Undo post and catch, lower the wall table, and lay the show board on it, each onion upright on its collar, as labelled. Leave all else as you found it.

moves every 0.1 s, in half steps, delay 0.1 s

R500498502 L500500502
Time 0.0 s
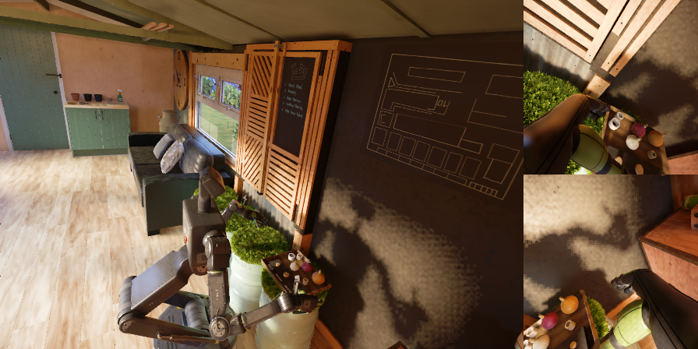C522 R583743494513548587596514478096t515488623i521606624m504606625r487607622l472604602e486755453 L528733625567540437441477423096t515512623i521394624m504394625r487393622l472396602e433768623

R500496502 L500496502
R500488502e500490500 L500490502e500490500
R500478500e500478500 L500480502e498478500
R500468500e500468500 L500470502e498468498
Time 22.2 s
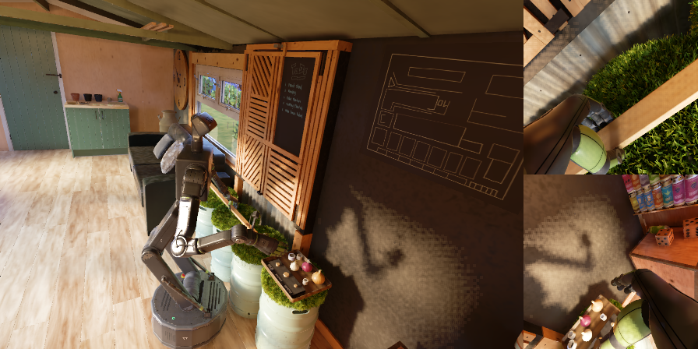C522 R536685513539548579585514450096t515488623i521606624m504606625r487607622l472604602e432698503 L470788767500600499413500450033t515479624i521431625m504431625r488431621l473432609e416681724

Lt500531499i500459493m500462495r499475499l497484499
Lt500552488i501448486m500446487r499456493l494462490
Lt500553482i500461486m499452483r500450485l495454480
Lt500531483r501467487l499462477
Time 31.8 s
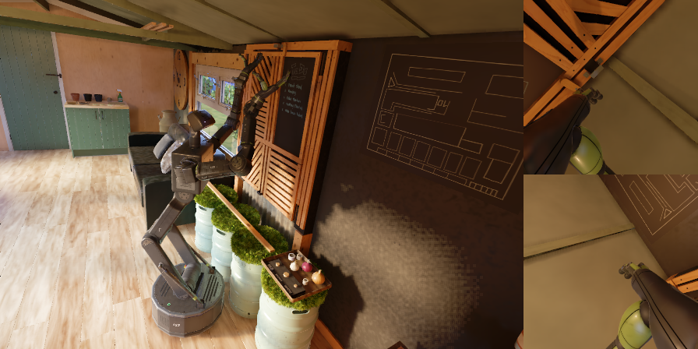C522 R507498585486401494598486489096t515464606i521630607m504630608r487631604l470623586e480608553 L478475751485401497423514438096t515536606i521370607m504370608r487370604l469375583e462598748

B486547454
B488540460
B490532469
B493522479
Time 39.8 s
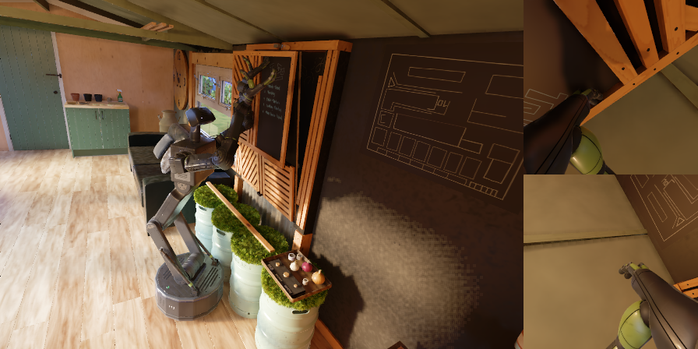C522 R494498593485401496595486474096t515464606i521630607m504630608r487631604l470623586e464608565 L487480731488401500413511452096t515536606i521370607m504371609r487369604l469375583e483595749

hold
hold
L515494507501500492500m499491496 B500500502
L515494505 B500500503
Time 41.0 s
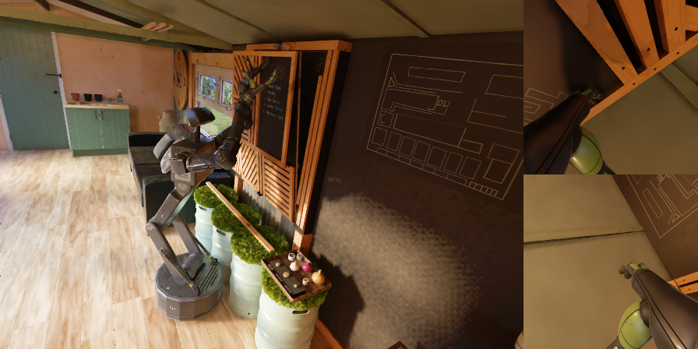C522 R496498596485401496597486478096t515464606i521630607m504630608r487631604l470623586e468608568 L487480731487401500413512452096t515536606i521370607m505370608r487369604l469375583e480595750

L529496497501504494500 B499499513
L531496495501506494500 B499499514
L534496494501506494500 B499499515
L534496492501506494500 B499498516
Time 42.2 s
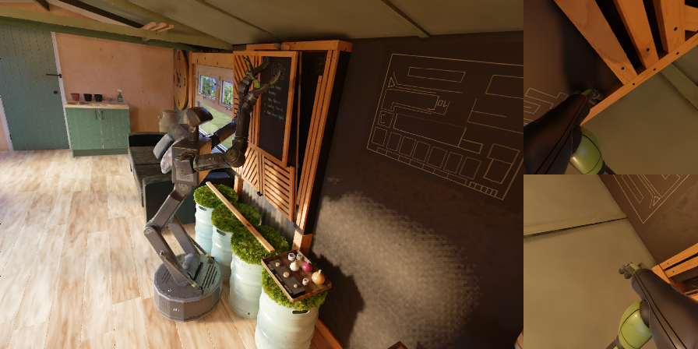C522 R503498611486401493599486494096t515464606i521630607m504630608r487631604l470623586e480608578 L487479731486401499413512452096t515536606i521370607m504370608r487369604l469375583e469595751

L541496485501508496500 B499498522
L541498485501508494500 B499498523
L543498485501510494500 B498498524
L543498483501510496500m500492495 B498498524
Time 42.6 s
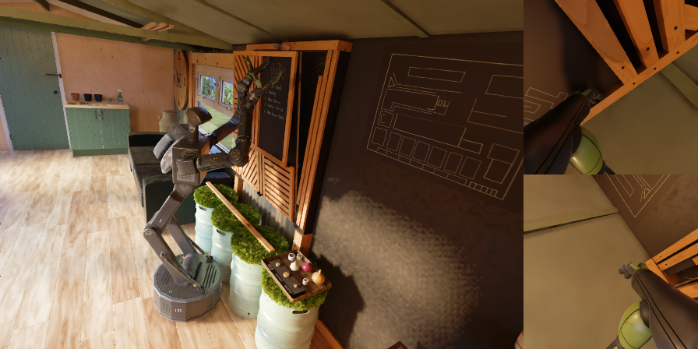C522 R505498617486401492599486500096t515464606i521630607m504630608r487631604l470623586e484608582 L487479731486401499413512452096t515536606i521370607m504368608r487369604l469375583e465595751

L542498483501510496500 B498498524
L543498483501508494500 B498498524
L543498483499508494500m499493495 B498498524
L543498483499510496500 B499498524
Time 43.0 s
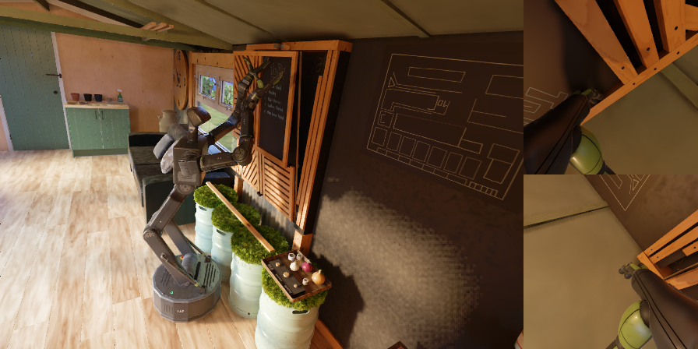C522 R506498624487401492599486507096t515464606i521630607m504630608r487631604l470623586e488608588 L487479731486401499413512452096t515536606i521370607m504368608r487369604l469375583e460594749

L543500483501510496500 B499497525
L543500483501510496500 B498497525
L543500483501510496500m500493496 B498498525
L543500483501510496500 B498498524
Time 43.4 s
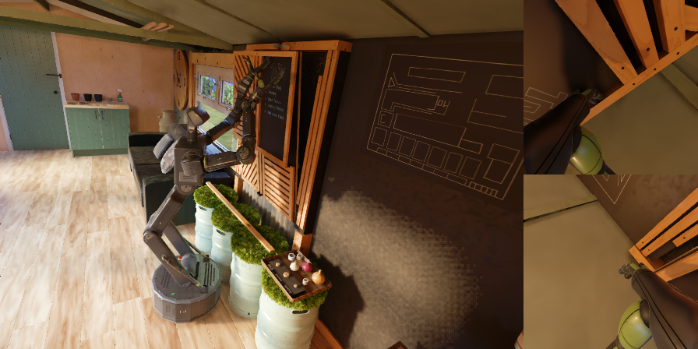C522 R508498631488401491598486515096t515464606i521630607m504630608r487631604l470623586e493608594 L487479731486401500413512452096t515536606i521370607m504369608r487369604l469375583e456594748

L543500483501510496500m499494496 B498498524
L543500483501508496500 B498498524
L542500483501508496500 B499498524
L541500485501510496500 B499498524
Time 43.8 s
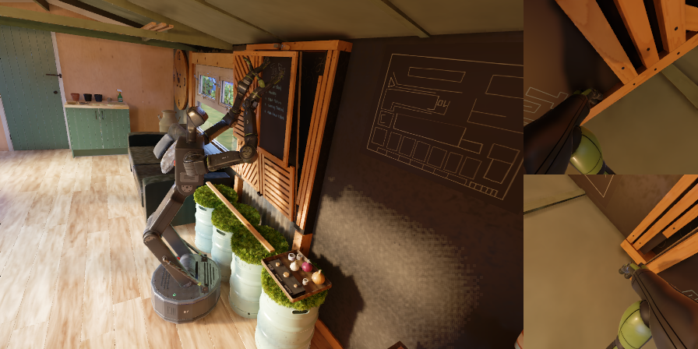C522 R508498639488401490596486523096t515464606i521630607m504630608r487631604l470623586e496608600 L486479731486401499413512452096t515536606i521370607m504369608r487369604l469375583e451594746

L543500485501510496500m500494496 B498498524
L541500485501508496500 B498498523
L539500486501508496500 B498498522
L539500486501508496500 B499498522
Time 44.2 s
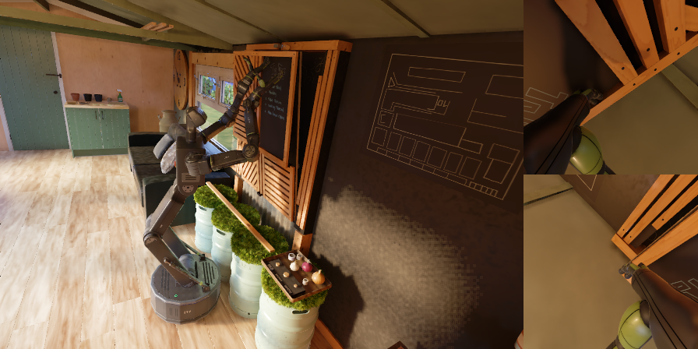C522 R509498645489401489595486529096t515464606i521630607m504630608r487631604l470623586e499608606 L486479731486401499413512452096t515536606i521370607m504369609r487369604l469375583e447593744

L539502488501508496500 B499498521
L539502488501508496500 B499498520
L539502488501506496500 B498498520
L536500490501506496500m500493495 B498498519
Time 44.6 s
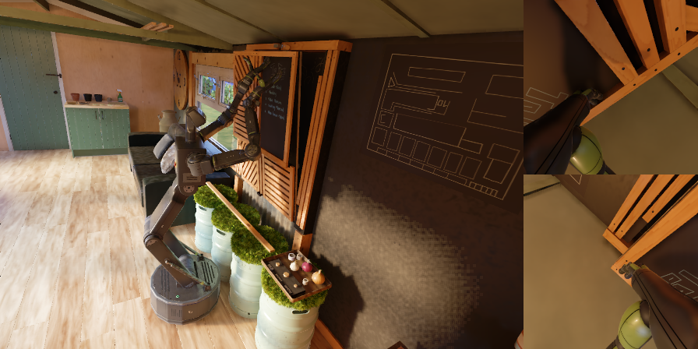C522 R508498651490401488593486535096t515464606i521630607m504630608r487631604l470623586e501608611 L487479731487401499413512452096t515536606i521370607m504370609r487369604l469375583e444593741

L534500492501506496500 B499498518
L532500491501506496500 B499499518
L534502492501506496500 B499499517
L531502495499506496500m500492495 B499499516
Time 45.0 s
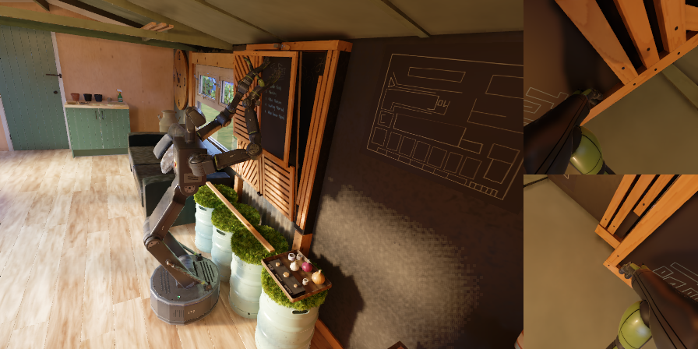C522 R508498656491401488591486540096t515464606i521630607m504630608r487631604l470623586e503608616 L487479731487401499413512452096t515536606i521370607m504371609r487369604l469375583e440592739

L529502497499506496500 B499498514
L529502497501504496500 B499499514
L529502497501504496500 B499499513
L526502500501504496500m500491495 B499499512
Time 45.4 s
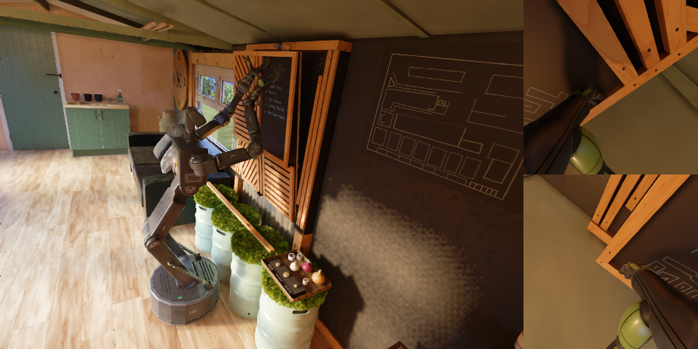C522 R507498660491401487589486544096t515464606i521630607m504630608r487631604l470623586e504608620 L486479731486401500413512452096t515536606i521370607m504371609r487369604l469375583e438591736

L524502502 B499499510
L522502502501502496500 B499499509
L522502504501502496500m500490494 B500499508
L520502503501502496500 B500499508
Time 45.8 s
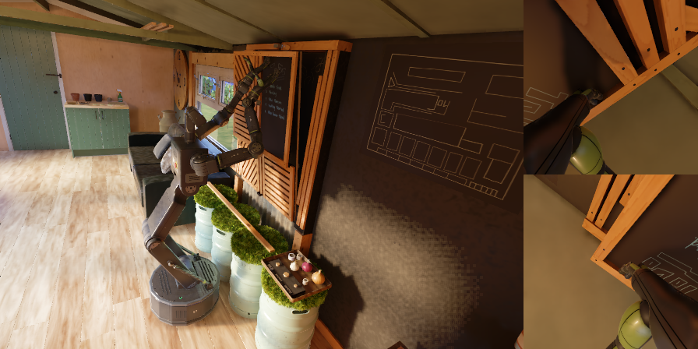C522 R506498664491401487587486547096t515464606i521630607m504630608r487631604l470623586e505608623 L486479731486401499413512452096t515536606i521370607m504371609r487369604l469375583e437591734

L519502505 B500500506
L517502507501500496500 B499500505
L515502509m500490494 B499500504
L513502508501500496500
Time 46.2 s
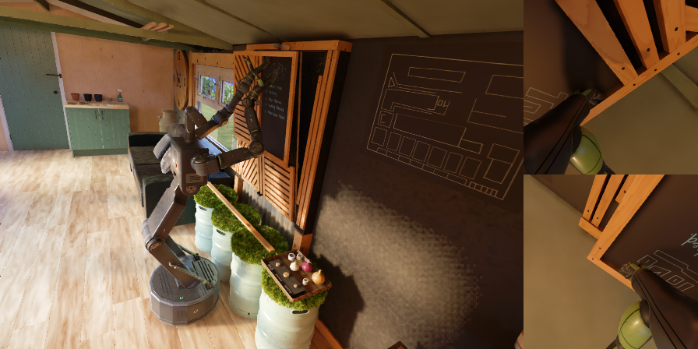C522 R506498665492401487586486548096t515464606i521630607m504630608r487631604l470623586e505608624 L487479731486401499413512452096t515536606i521370607m503371609r487369604l469375583e436591734

Lm501490494
Lm501490494
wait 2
R507494507 L508498503500500498500
R510486514 L509496506
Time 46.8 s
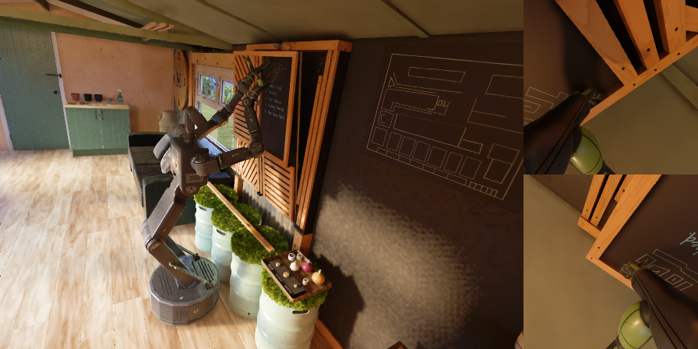C522 R506498666492401487586486549096t515464606i521630607m504630608r487631604l470623586e505608625 L486479731486401499413512452096t515536606i521370607m504370608r487369604l469375583e436591733

R514472523 L511498506501498496500m500490494
R519460530 L511498508
R524452535 Lm499490495
R526448537498500500500
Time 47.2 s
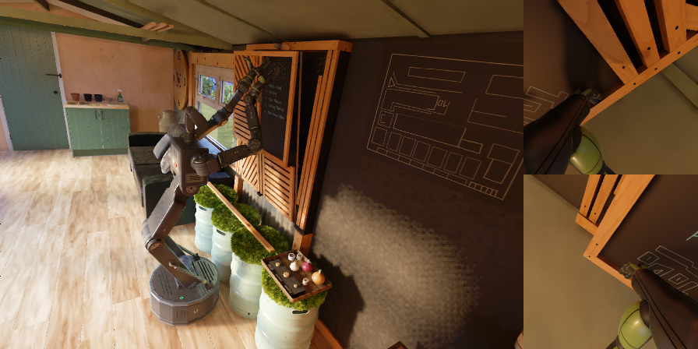C522 R509491670492401487586486549096t515464606i521630607m504630608r487631604l470623586e500602630 L487478731487401500413511452096t515536606i521370607m505370608r487369604l469375583e436590733

R527458533 Lm498490495
R528472523
R528480515
R525482510
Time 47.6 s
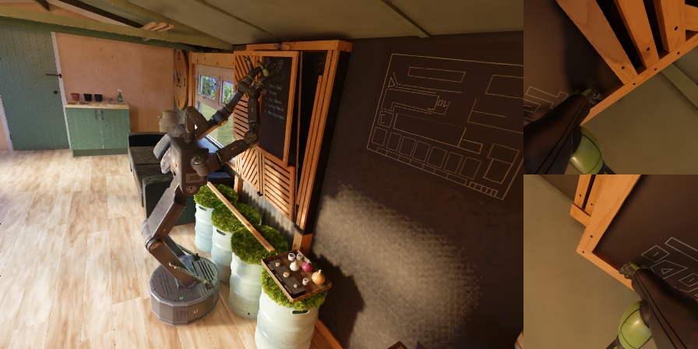C522 R514483677491401487586486549096t515464606i521630607m504630608r487631604l470623586e494595634 L487478731487401500413511452096t515536606i521370607m504369608r487369604l469375583e436590733

R517482507500500500500
R511482504 L505498505501500494500
R506486501
R502486498 L504500503
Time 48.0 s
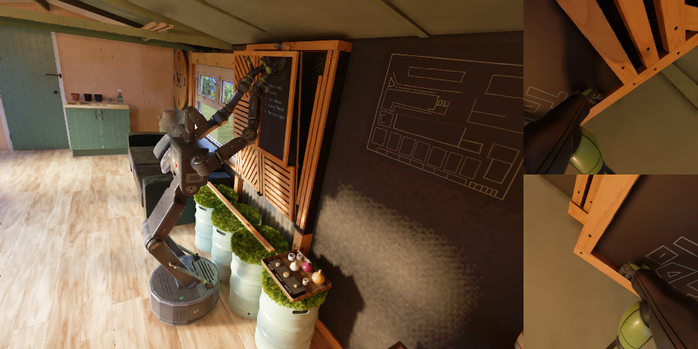C522 R517480678492401488586487549096t515464606i521630607m504631607r487631604l470623586e492592636 L487478731487401500413512452096t515536606i521370607m504368608r487369604l469375583e436590733

R493490495 L498500500m499493496
R484494489m500499502 L489502494
R471498481 L474504487m499496497
R458500473m499499503 L463506481
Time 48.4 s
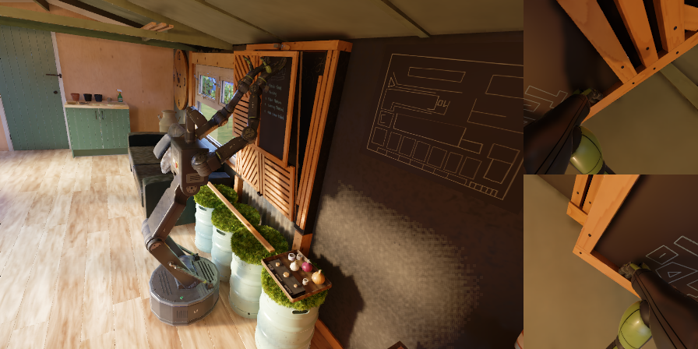C522 R516479678493401489586489549096t515464606i521630607m505631607r487631604l470623586e493592634 L485478730486401500413512452096t515536606i521370607m504366607r487369604l469375583e435591735

R450502469 L453508476m499497498
R447502467 L449508475m499497498
R447504467 L449510475m499498498
R449504467 L449510475m499498499
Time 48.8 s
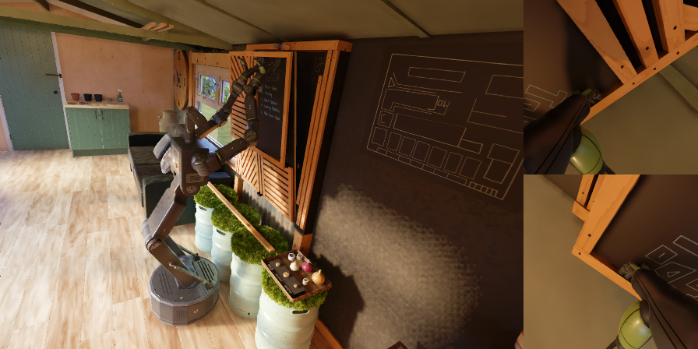C522 R504482671494401490586490549096t515464606i521630607m504630608r487631604l470623586e496594629 L473481723487401500413512452096t515536606i521370607m504367607r487369604l469375583e432593740

R451504467 L451510475m499499499
R452504470 L453510478
R454504470m499499502 L455510480m500500499
R456506470 L455510480
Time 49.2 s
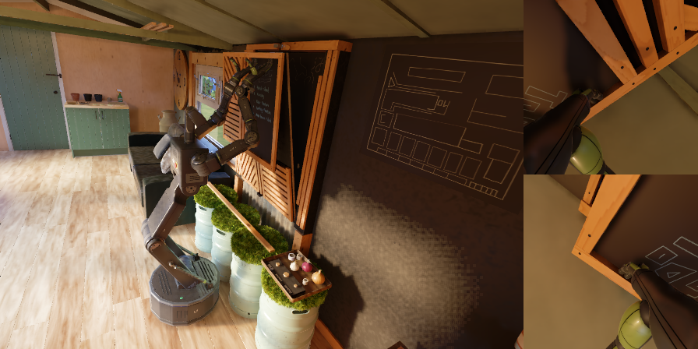C522 R493485665494401490586490549096t515464606i521630607m505631608r487631604l470623586e497594626 L463484717488401500413511452096t515536606i521370607m503368607r487369604l469375583e430593744

R456506470 L457510480m500499500
R458506473 L456512482m500499500
R460506473 L458512483m500499501
R464506474 L460510485
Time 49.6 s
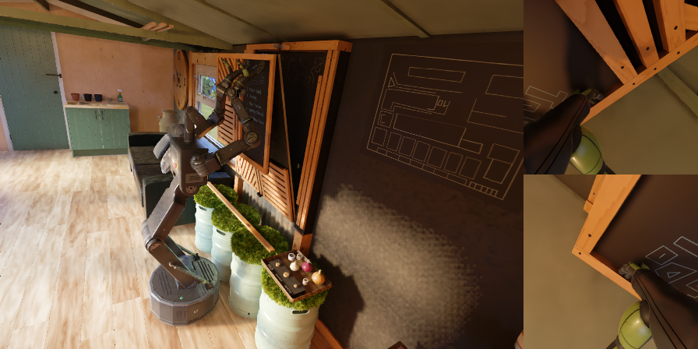C522 R481488659495401491586491549096t515464606i521630607m504630608r487631604l470623585e498593623 L452488711488401500413510452096t515536606i521370607m503369607r487369604l469375583e427592745

R475502481 L471504491m500499501
R488496488m499499503 L484500497
R501492496 L497496506
Rm499499503 Lm501499501
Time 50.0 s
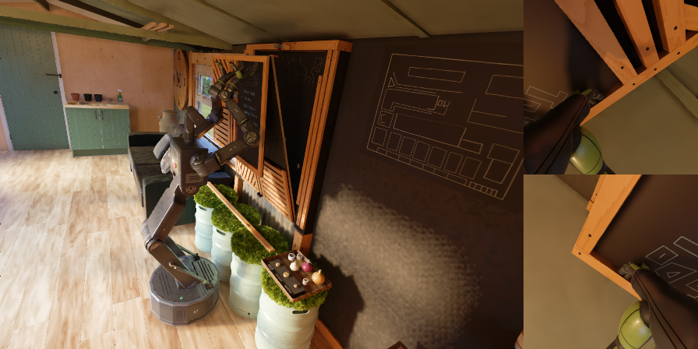C522 R474491655495401491586491549096t515464606i521630607m504631608r487631604l470623585e497592622 L445491707489401500413510452096t515536606i521370607m503369608r487369604l469375583e426591746

L510492512502498490500m501500501
hold
Rm499498503
hold
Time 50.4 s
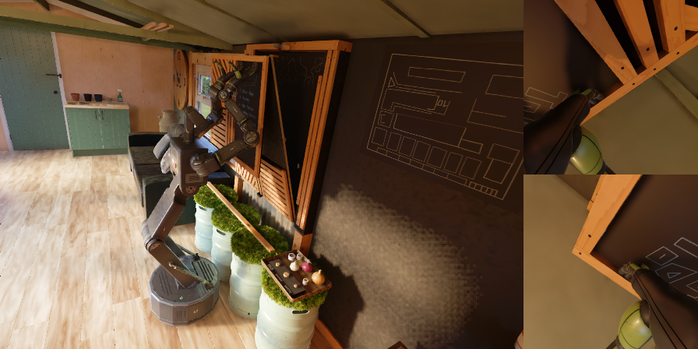C522 R474491654495401491586491550096t515464606i521630607m504631608r487631604l470623585e497592622 L445491707489401500413510452096t515536606i521370607m503369608r487369604l469375583e427591746

hold
Lm502500501
hold
hold
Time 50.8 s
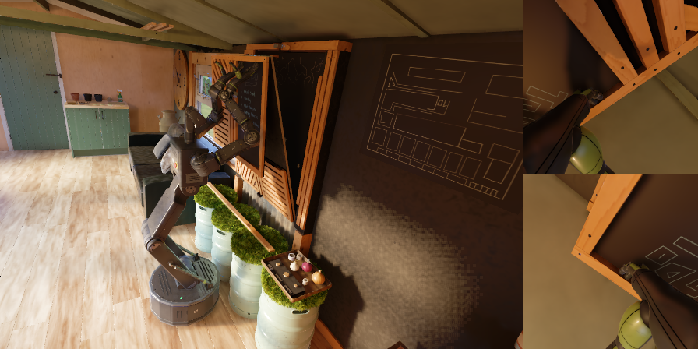C522 R475491655495401491586491549096t515464606i521630607m504630608r487631604l470624585e497592622 L445491707489401500413510452096t515536606i521370607m504370608r487369604l469375583e427591746

hold
R510486502m500499502 L506490511 B499500500
R513486504 L510490514 B498500500
R517488505m500499502 L512490514 B497500500
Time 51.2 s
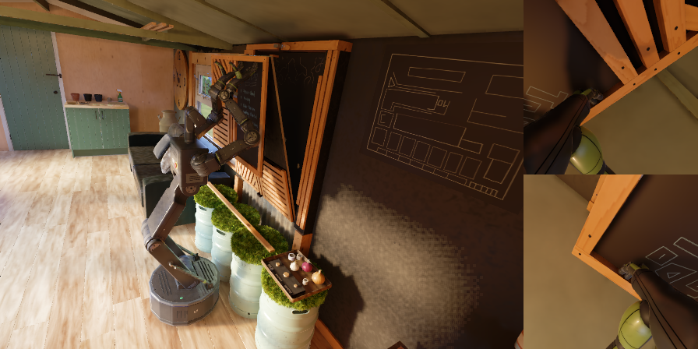C522 R475491655495401491586491549096t515464606i521630607m504630608r487631604l470624585e497592622 L445491707489401500413510452096t515536606i521370607m504369608r487369604l469375583e426591746

R519488507 L515490517 B496500500
R521488508 L517490517 B494500500
R523488510 L519492519 B493500500
R525488510 L521492520m501501502 B493500500
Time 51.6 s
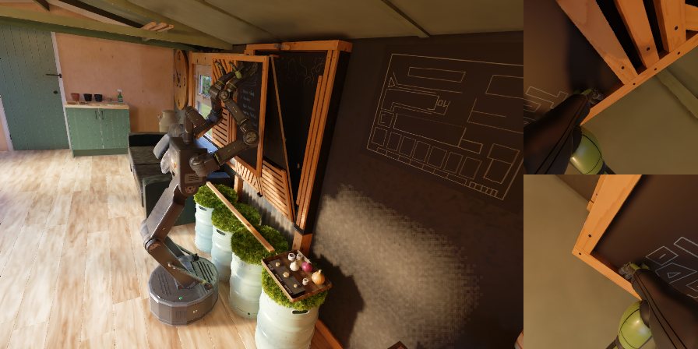C522 R475491655495401491586491550096t515464606i521630607m504631608r487631604l470624585e495593621 L445491707489401500413510452096t515536606i521370607m504369608r487369604l469375583e425592745

R525488510 L521490520 B492500500
R529488511 L523490520 B491500500
R528488513m500498504 L523490520 B490500500
R530488513 L525490521 B489500500
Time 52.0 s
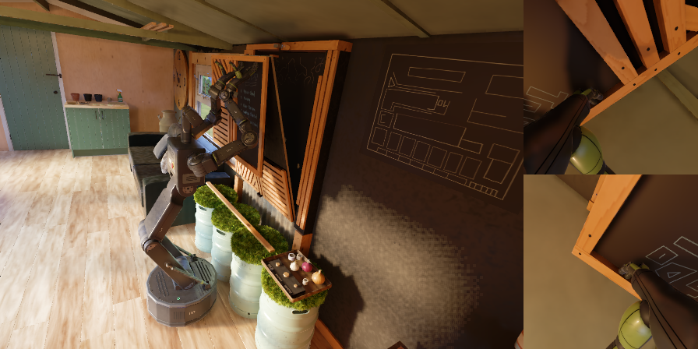C522 R475491655495401491586491550096t515464606i521630607m504631608r487631604l470624585e493594620 L445491707489401500413510452096t515536606i521370607m504370608r487369604l469375583e422593743

R532488514 L527490523 B488500500
R530488513m500499503 L527490523 B487500500
R532488514 L528492523 B487500500
R532486514m500499502 L528492523 B486500500
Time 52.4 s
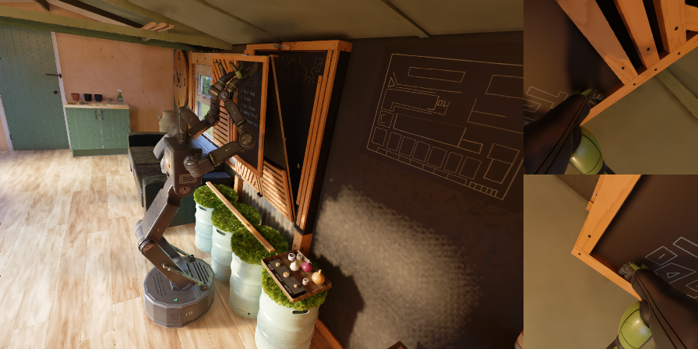C522 R475491655495401491586491549096t515464606i521630607m504630609r487631604l470624585e489596618 L446491707489401500413510452096t515536606i521370607m504370609r487369604l469375583e418595741

R534486514 L530490523m501500501 B486500500
R534488516 L530490523 B485500500
R536488516 L532492524 B485500500
R536488516 L532492524 B484500500
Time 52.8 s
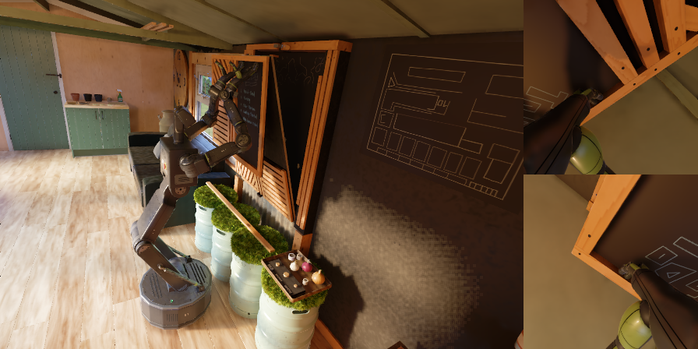C522 R475491655495401491586491549096t515464606i521630607m504630608r487631604l470624585e484598615 L446490707489401500413510452096t515536606i521370607m504370609r487369604l469375583e414596737

R538488517 L534492524m501500500 B484500500
R538488517 L534492526 B483500500
R538488517 L534492526 B483500500
R538488517 L534492526 B483500500
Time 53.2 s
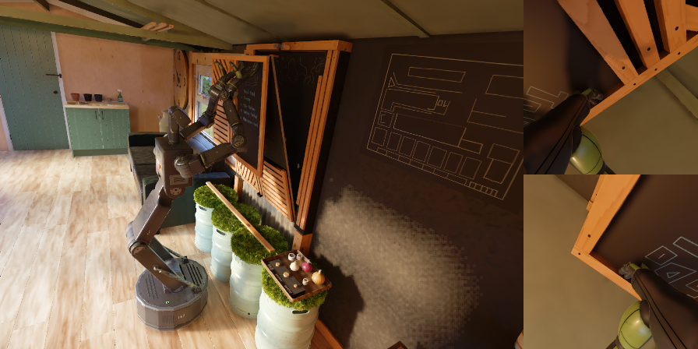C522 R475491655495401491586491549096t515464606i521630607m504630608r487631604l470624585e478599613 L446490707488401500413510452096t515536606i521370607m504370608r487369604l469375583e409598733

R536488516 L534492526 B483500500
R536488516 L534492524 B483500500
R536488516m499500502 L534492524 B483500500
R536488516 L534492524m500500501 B483500499
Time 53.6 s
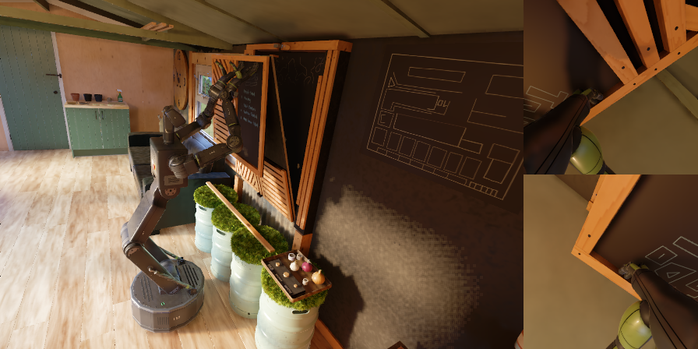C522 R475491655495401491586491549096t515464606i521630607m504630608r487631604l470624585e471600611 L446490707488401500413510452096t515536606i521370607m505370608r487369604l469375583e404599728

R534488514 L532494524 B484500499
R534488514 L530494523 B484500500
R534488514 L533492522m499500501 B484500500
R532486514 L533492522 B484500500
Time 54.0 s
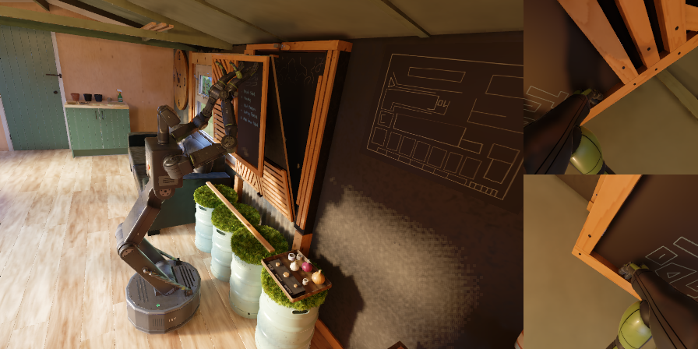C522 R476491655495401491587491549096t515464606i521630607m504630609r487631604l470624585e464601610 L446490708488401500413511451096t515536606i521370607m504370608r487369604l469375583e400599723

R528488513 L529494521 B485501500
R527488511 L527494519 B486500500
R527488511 L527494519 B486500500
R527488511 L528492517 B486500500
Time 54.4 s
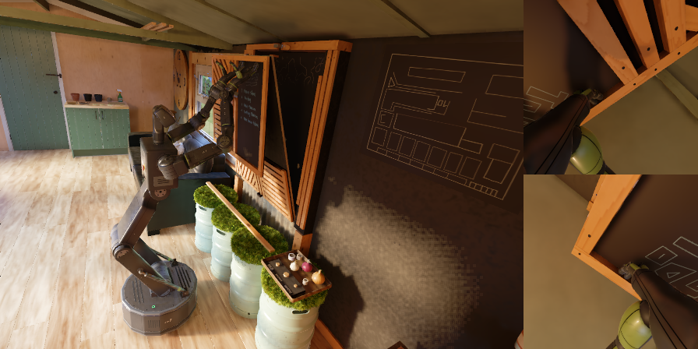C522 R476491655495401491587491549096t515464606i521630607m504630609r487631604l470624585e458601609 L446490708488401500413511451096t515536606i521370607m504370609r487369604l469375583e396600718

R523486508m499501501 L526492517 B487500500
R521486508 L522494516m498499500 B488500500
R519488505 L520494516 B489500500
R517488505 L518494513 B490500500
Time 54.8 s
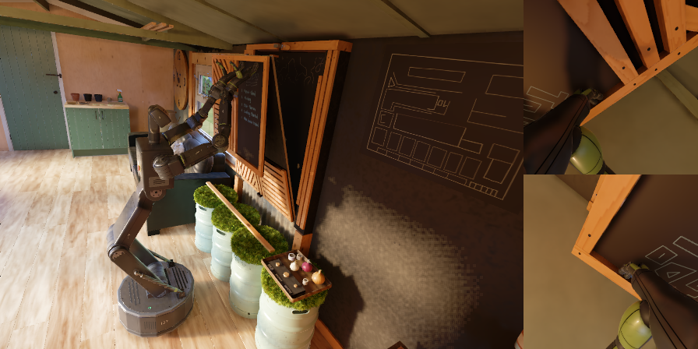C522 R476491655495401491587491549096t515464606i521630607m504630608r487631604l470624585e452600608 L446490708488401500413511451096t515536606i521370607m505370609r487369604l469375583e392599713

R515488505 L518494513 B491500500
R516488503 L516494511 B492500500
R514488502 L514494511m498498500 B492500500
R510488500m498501502 L513494508 B493500500
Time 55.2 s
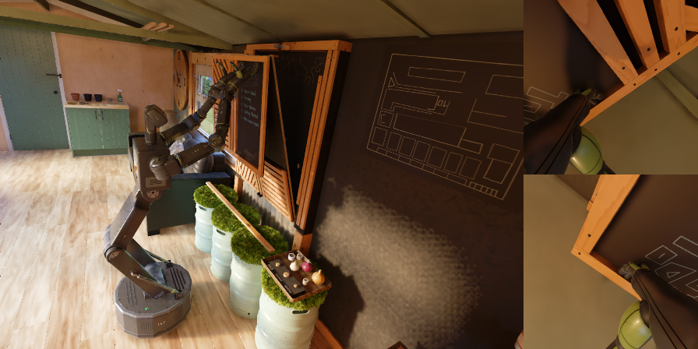C522 R476491656495401491587491549096t515464606i521630607m505630608r487631604l470624585e447600608 L446490708487401500413511451096t515536606i521370607m504370609r487369604l469375583e390599710

R508488499 L509494508 B495500500
R504488499 L507494505 B496500500
R505488497 L505494505m498498499 B497500500
L503494505 B497500500
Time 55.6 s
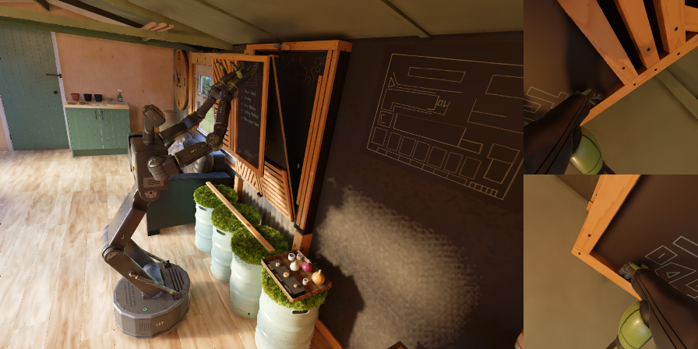C522 R476491656496400491587492549096t515464606i521630607m505630608r487631604l470624585e445599608 L446490708487401500414511451096t515536606i521370607m504371609r487369604l469375583e389598707

R499488494
Rm498501501
hold
Rm497501501
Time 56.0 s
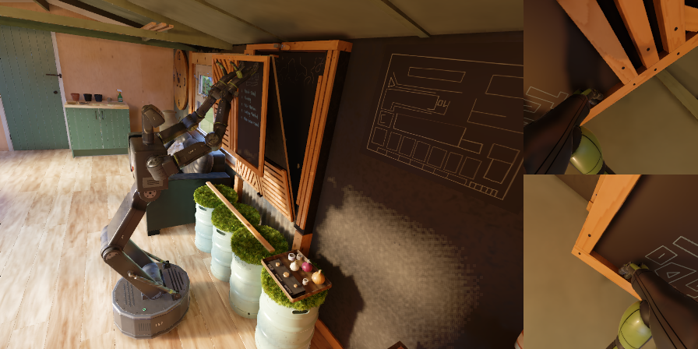C522 R477491656496400491587492549096t515464606i521630607m504630608r487631604l470624585e444599608 L446490708487401500414511451096t515536606i521370607m504370609r487369604l469375583e388598707

hold
Lm498498499
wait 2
R496496497505500495500 L496498499500500498500m498497499
R489494494508500491500 L487496496501502494500
R474498483512500488500 L471500489
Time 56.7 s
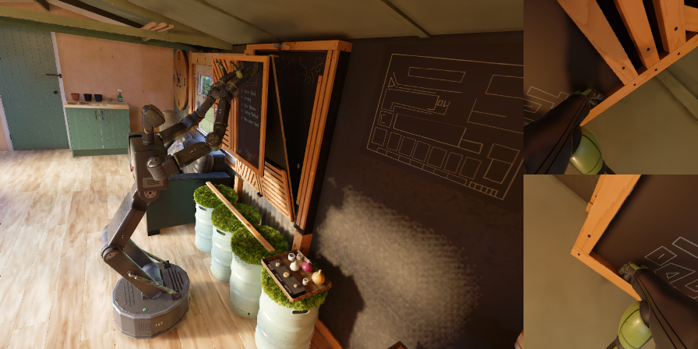C522 R476491655496400492587493549096t515464606i521630607m505629609r487631604l470624585e445600607 L445490707488401501413510451096t515536606i521370607m504370608r487369604l469375583e388599708

R462506475 L458506483m498497499
R449512465m497503501 L443512476503500492500
R442516460m497504500 L434514472m498498499
R440516459510500491500m497505499 L432514470
